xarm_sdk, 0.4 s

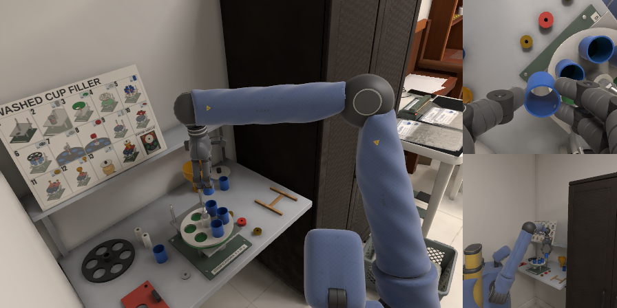R 609 157 206, -1 -1 -100, -95 32 1, 30, tips 0 -27 176, 15 25 177, -15 27 178. Base. Camera -241 216 838, 83 -15 -54, -24 -97 -10
arm.set_servo_cartesian([608.9, 156.9, 205.8, 179.6, -0.8, -108.5])
arm.set_gripper_position(167)
arm.move_thumb(0.0, -26.5, 176.1)
arm.move_index(15.2, 24.9, 177.4)
arm.move_middle(-15.2, 26.9, 178.1)
base.move(0.0, 0.0, 0.0)

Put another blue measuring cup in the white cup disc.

arm.set_servo_cartesian([566.9, 210.2, 183.1, 179.6, 0.0, -113.4])
arm.set_gripper_position(84)
arm.move_thumb(0.0, -13.8, 172.2)
arm.move_index(15.2, 16.1, 174.7)
arm.move_middle(-15.2, 15.9, 175.1)
base.move(-0.1, 0.0, 0.0)
